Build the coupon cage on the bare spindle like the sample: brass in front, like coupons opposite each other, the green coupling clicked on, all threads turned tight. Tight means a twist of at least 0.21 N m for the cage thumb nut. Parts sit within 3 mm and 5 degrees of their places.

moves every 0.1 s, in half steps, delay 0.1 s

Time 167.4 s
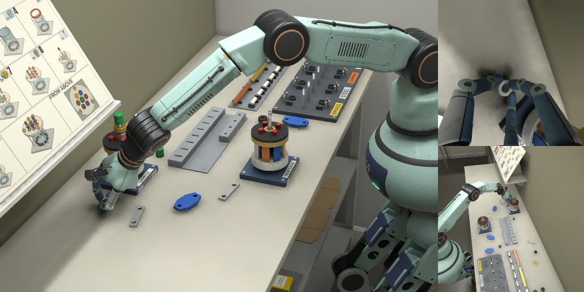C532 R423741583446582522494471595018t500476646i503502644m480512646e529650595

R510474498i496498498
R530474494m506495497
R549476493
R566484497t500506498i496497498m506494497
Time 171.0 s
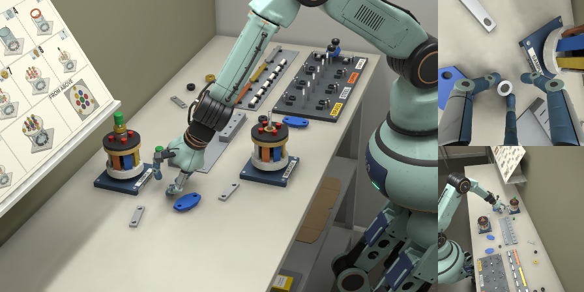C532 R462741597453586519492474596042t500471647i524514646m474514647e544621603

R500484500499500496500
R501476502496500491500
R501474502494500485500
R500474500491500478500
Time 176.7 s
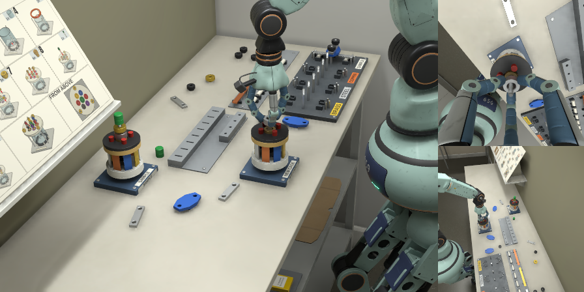C532 R525710613501600500485500599024t500481646i518510646m482511646e589589621

hold
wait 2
Rt500505498i494496497m507496497
R500498500t500501500i499500500m501500500
R500496500t500498500i502501500m498501500
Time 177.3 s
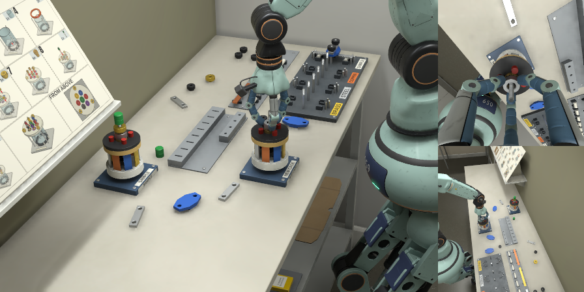C532 R525711613501600500485500599025t500480646i518510646m482511646e587589620

R500492500500498500500t500496500i503502500m497502500
R500474500500488500500t500494500i505503500m495502500
R499450503500476500500t500497500i502501500m497501500
R497432508500464500500t500495500i504502500m496502500
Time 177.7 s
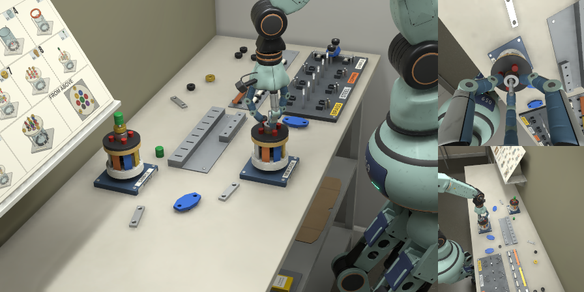C532 R525707613501600500479500598034t500475647i522513646m478513647e589589621

R493426520500454500500
R485450555499448498500
R476478591499444498500
R468502610500442500500
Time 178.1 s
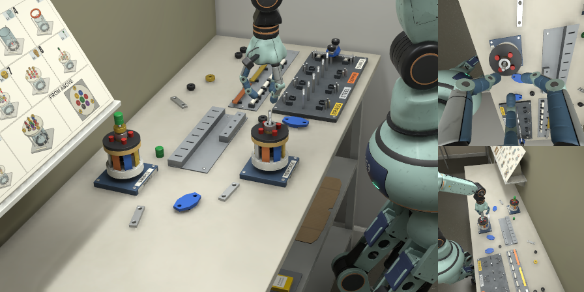C532 R523694622501600500446501584041t500471647i525514646m475514647e596587622

R468512610500442500500
R468518610500442500500
R468522610501442502500
R468524610503442501500
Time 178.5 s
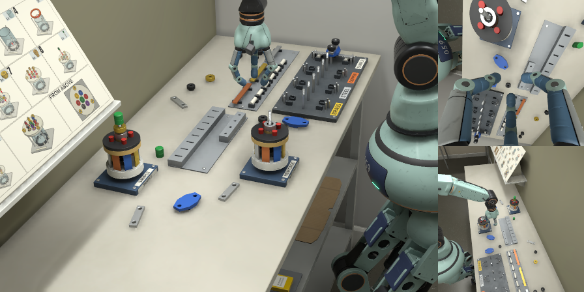C532 R516697645501600498416502554041t500471647i525514646m475514647e588589625

R469524611503440501500
R470526609503440501500
R470528609503442501500
R468530608501442502500
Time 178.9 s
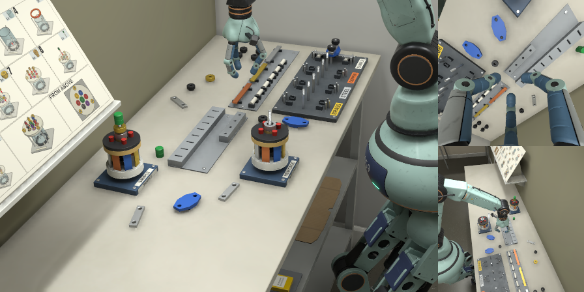C532 R510702669501600499401501512041t500471647i525514646m475514647e576594634

R468532608501442502500
R469534607503442501500
R471534604503442501500
R469536605503440501500
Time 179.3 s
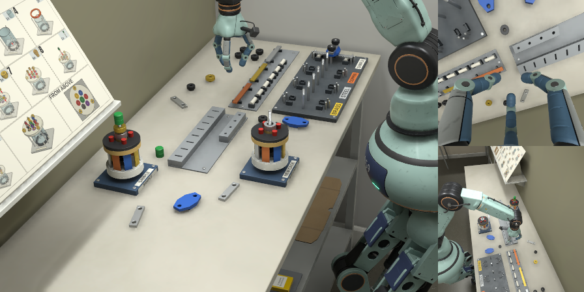C532 R503708692501600499405500469041t500471647i525514646m475514647e565602646

R468538608503440501500
R469540605501442502500
R470540602501442502500
R468544603503442501500
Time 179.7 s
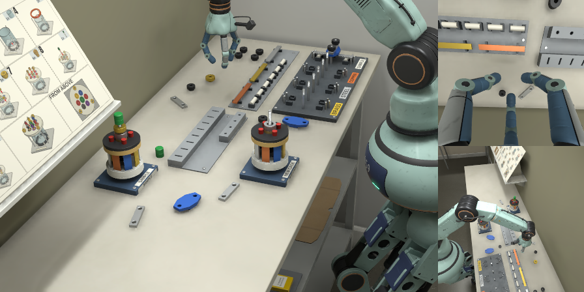C532 R496715715500600499428500431041t500471647i525514646m475514647e556615661

R467548601503442501500
R469550594503444501500
R469552585501448502500
R475550566501458502500
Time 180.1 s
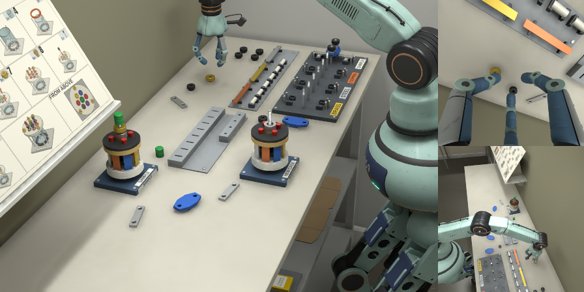C532 R490725736500600500462500407041t500471647i525514646m475514647e550635676

R481542544503470501500
R489524522503484501500
hold
hold
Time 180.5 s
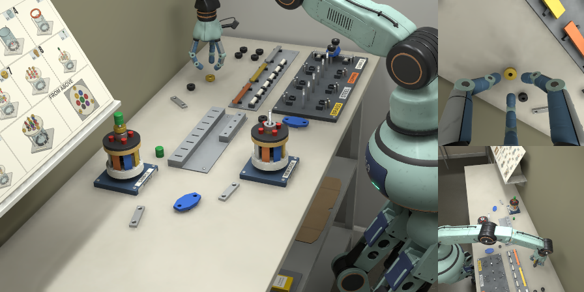C532 R487732744500600500480500402041t500471647i525514646m475514647e547652684

R500500500
R500504500
R501518502
R499532503
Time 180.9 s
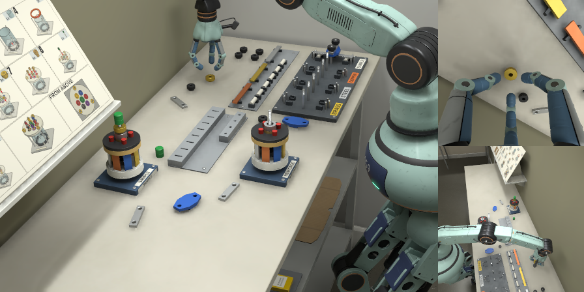C532 R487732744500600500480500402041t500471647i525514646m475514647e547652684

R498538501
R500538500
R500530500
R500522500t500505500i496498500m504497500
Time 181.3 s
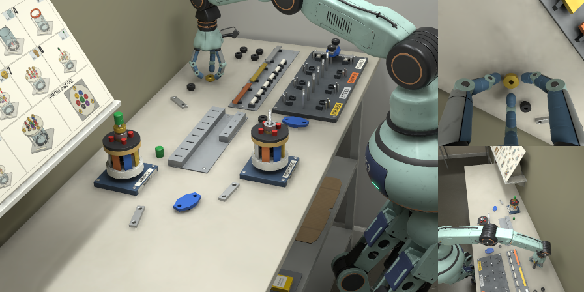C532 R487740744500600500480500402041t500471647i525514646m475514647e546656684

R500514500
R500508500t500505500i496498500m504498500
Rt500505500i496498500m505498500
Rt500505500i496498500m504498500
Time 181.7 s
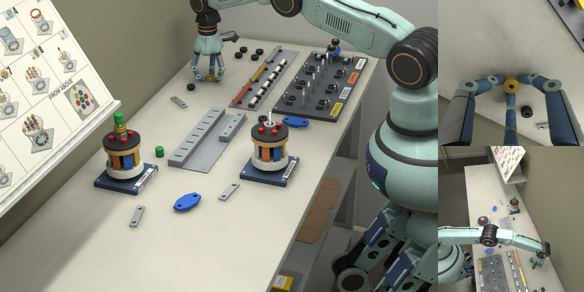C532 R487743744500600500480500402032t500477647i521512646m479512647e546658685

Rt500505500i496498500m504497500
Rt500501500i496498500m504497500
Rt500504498i496497498m504497498
Rt500509496i490494495m510494494
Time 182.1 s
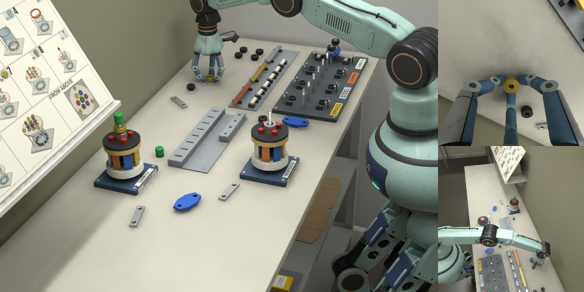C532 R487743744500600500480500402026t500479647i518511647m482510647e546658685

R500496500t500514494i485491492m516491491
R500474500500496500500i485491491m516491491
R501448497500490500500t500513494i485491492m515491492
R507430475500480500500i486491492
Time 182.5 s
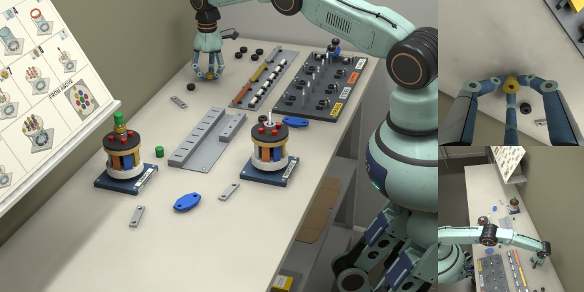C532 R487739744500600500482500402023t500481647i517510646m483510646e546656684

R514420449500470500500
R520426421500464500500
R526440403499464498500
R528450396499462498500
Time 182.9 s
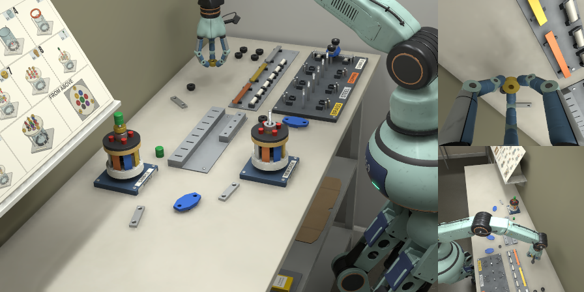C532 R490724731499600501505501400023t500481646i517510646m483510646e549636676

R529454394499462498500
R531458393499462498500
R531460389497460499500
R531464389497462499500
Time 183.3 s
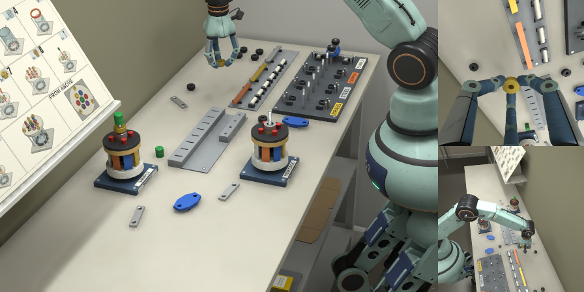C532 R497714708500600501533501406023t500481646i517510646m483510646e556615660

R532464390499462498500
R530466391499462498500
R530468387497462499500
R531470389497462499500
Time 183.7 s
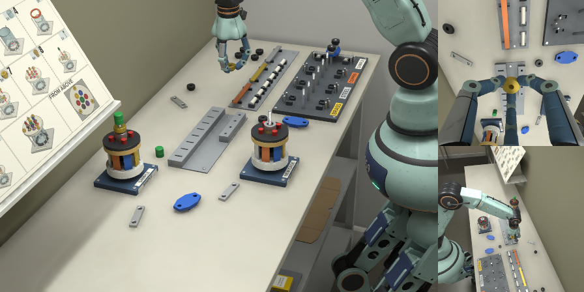C532 R503707684500600501559501419023t500481646i517510646m483510646e565602645

R531470389497462499500
R531472389497462499500
R530474387499462498500i487490492m514490492
R531476389499462498500
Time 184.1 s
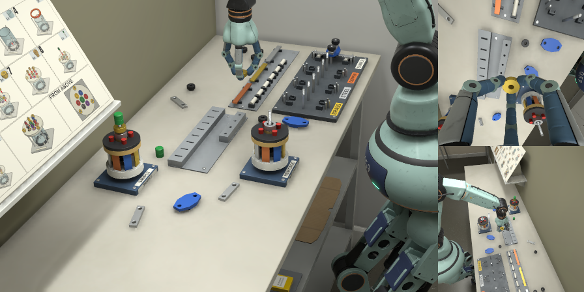C532 R511701660500600501580501439023t500481646i517510646m483510646e577593632

R532478386497462499500
R534480385497462499500
R532482386497462499500
R532488390497464499500
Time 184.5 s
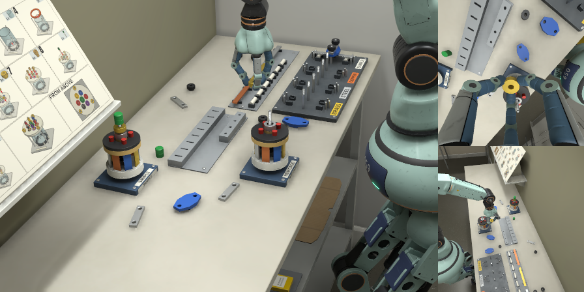C532 R518696635500600501594500465023t500481647i517510646m483510646e589588624

R530494398497466499500
R524504419497472499500
R517510446497478499500
R508508471497488499500
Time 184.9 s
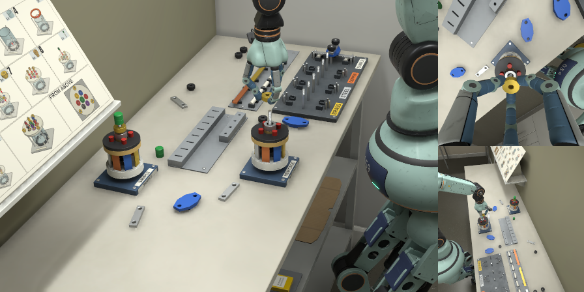C532 R524696616500600501599500488023t500481647i517510646m483510646e597587622

hold
hold
hold
R500502500
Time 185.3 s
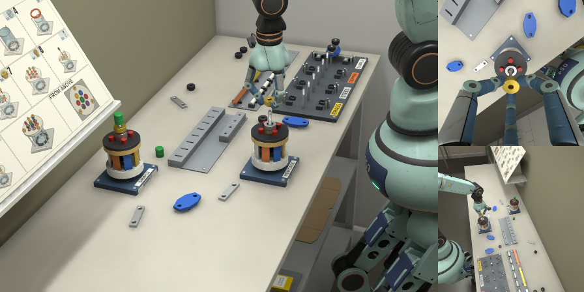C532 R525697613500600500600500491023t500481647i517510646m483510646e597587622

R499506498
R499508498
R498508501i488490493
R498508501
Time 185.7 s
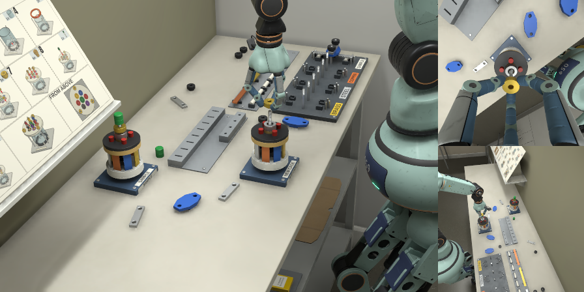C532 R525698613500600500600499491023t500481647i517510646m483510646e596587621

R500510500
R500510500501500502500
R500510500
R500510500
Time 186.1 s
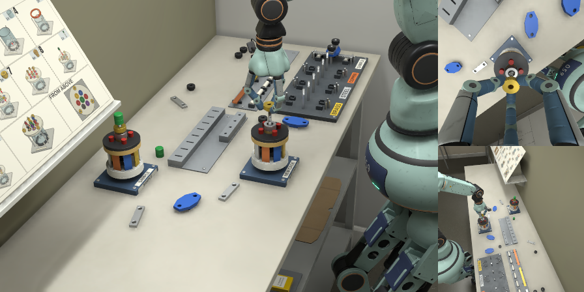C532 R525700613500600500600500491023t500481647i517510646m483510646e595587621

R500510500
R500512500
R500512500
R500510500
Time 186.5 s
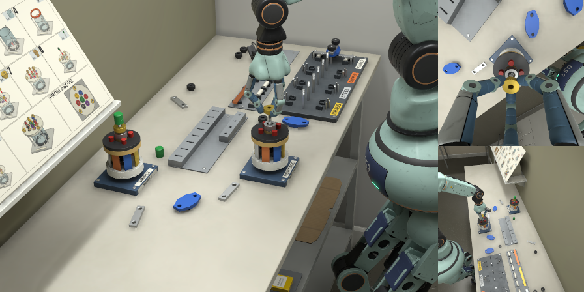C532 R525703613500600500600500491023t500481647i517510646m483510646e593587621

R500510500
R500510500
R498510501
R498510501t500514493i488490493m513490493
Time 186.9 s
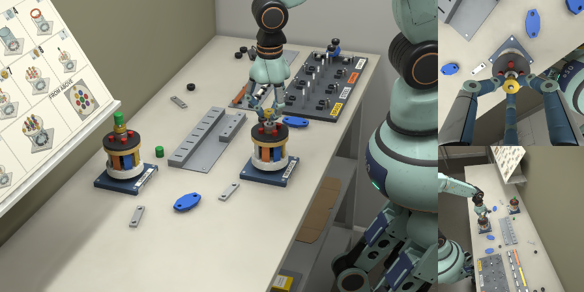C532 R525705613500600500600500491023t500481647i517510646m483510646e592588621

R500510500
R500512500
R500512500
R500510500
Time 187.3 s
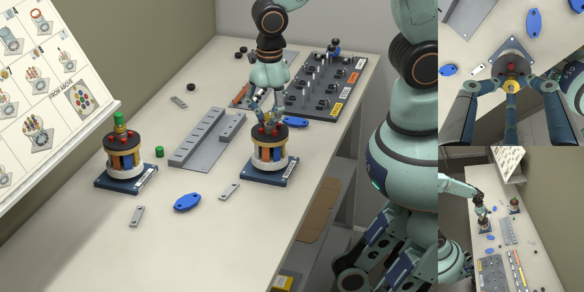C532 R525707613500600500600500491023t500481646i517510646m483510646e590588621

R500510500
R498508501
R500498500
R500498500
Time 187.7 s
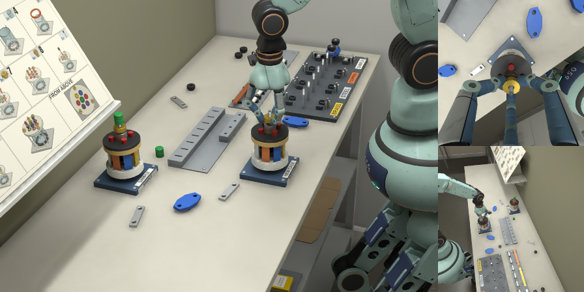C532 R525708613500600500600500491023t500481646i517510646m483510646e589588621

hold
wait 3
R498500501500544500500
R498500501500588500500
R500500500500604500500
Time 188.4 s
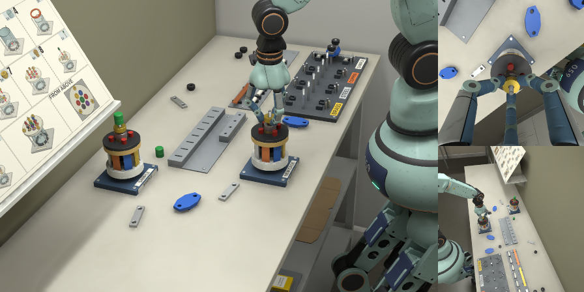C532 R525708613500600500598500478023t500481646i518510646m483510646e590588621

R500500500500604500500m513488492
R500500500500604500500
R500500500500604500500
R500500500499606498500
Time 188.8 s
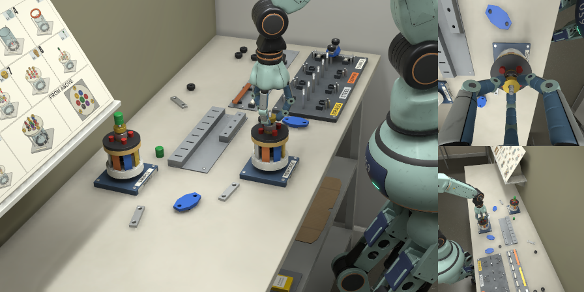C532 R525708613500600500554500416023t500481646i518510646m483510646e590588621

R500500500499604498500
R500500500500606500500
R500500500500606500500
R500500500500604500500
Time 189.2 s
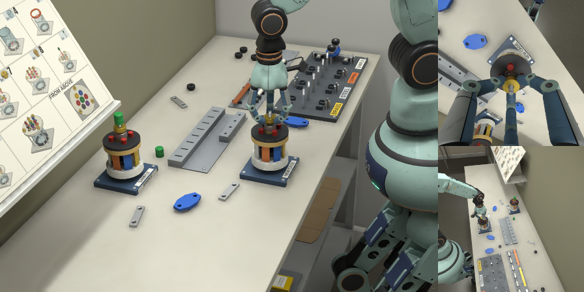C532 R525708613500600500479500402023t500481646i518510646m483510646e589588621

R500500500500606500500
R500500500500604500500
R500500500500606500500
R500500500500604500500
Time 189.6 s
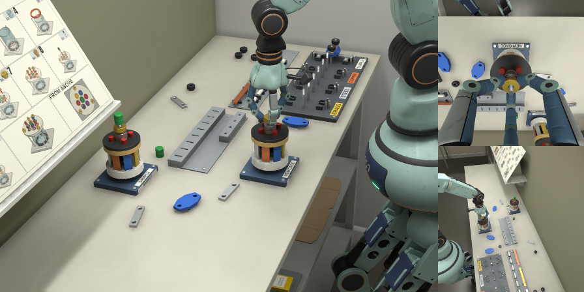C532 R525708613500600500415500447023t500481646i518509646m483510646e589588621

R500500500500604500500
R499500498500604500500
R499500498500604500500
R499500498500606500500
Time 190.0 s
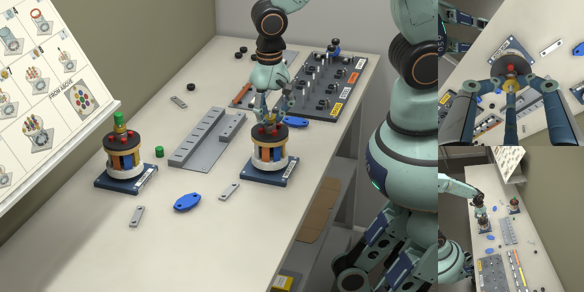C532 R525708613500600500402500522023t500481646i518509646m483510646e589589621

R499500498500604500500
R499500498500604500500
R499500498501604502500
R497500499501606502500
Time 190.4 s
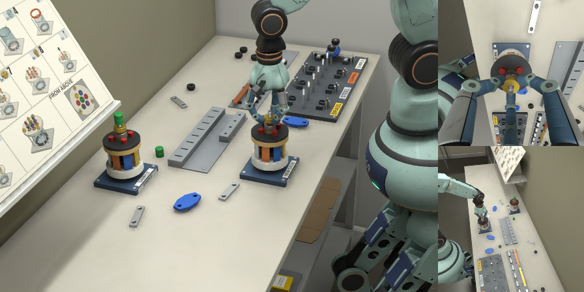C532 R525708613501600500446500584023t500481646i517510646m483510646e589589621

R497500499500604500500
R497500499500604500500
R498500501500604500500
R498500501500604500500
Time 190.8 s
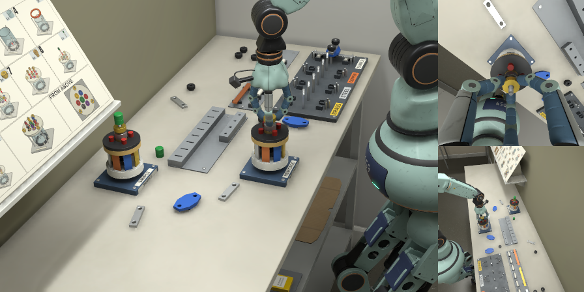C532 R525708613500600500523500597023t500481646i517510646m483510646e589589621

R498500501500606500500
R498500501501606502500
R498500501503598501500
R498500501500560500500
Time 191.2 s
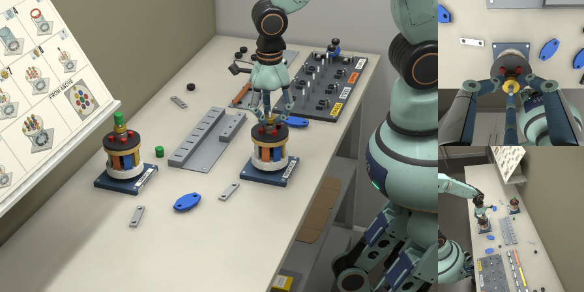C532 R525708613500600500585500553023t500481646i517510646m483510646e589588621

R498500501500522500500
Ri487491494m512488493
hold
Rt500510495i490493495m510491494
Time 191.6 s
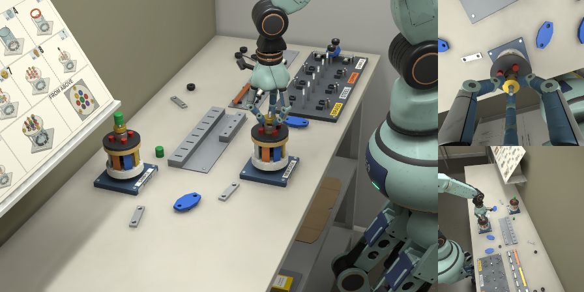C532 R525708613500600500596500527023t500481646i517510646m483510646e589588621

Rt500503498i497497498m504497498
Rt500499500i501500500m500501500
Rt500497500i503501500m498502500
Rt500497500i503501500m497501500
hold
